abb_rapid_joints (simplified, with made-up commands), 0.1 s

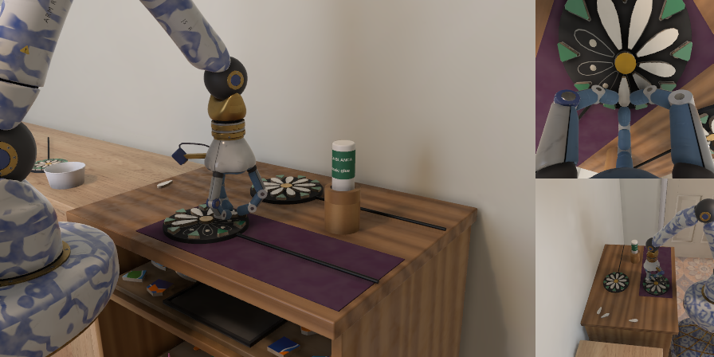R joints 16 20 -1 123 1 37 -27, 418 -105 23, 0 0 -100, 99 17 0, 17, tips 0 -18 133, 15 8 133, -14 7 132. Torso joints 489. Base. Camera -233 -760 391, 72 62 -31, 65 -76 -3
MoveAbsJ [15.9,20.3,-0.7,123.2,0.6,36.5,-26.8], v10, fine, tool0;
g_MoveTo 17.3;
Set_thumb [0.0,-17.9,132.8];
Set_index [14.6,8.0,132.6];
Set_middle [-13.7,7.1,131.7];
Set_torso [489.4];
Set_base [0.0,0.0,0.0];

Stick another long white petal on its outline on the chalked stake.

MoveAbsJ [15.9,20.9,-0.8,122.5,0.7,36.7,-26.7], v30, fine, tool0;
g_MoveTo 2.5;
Set_thumb [0.0,-12.4,129.3];
Set_index [8.4,1.2,127.6];
Set_middle [-10.2,4.8,129.1];
Set_base [0.1,0.1,0.0];
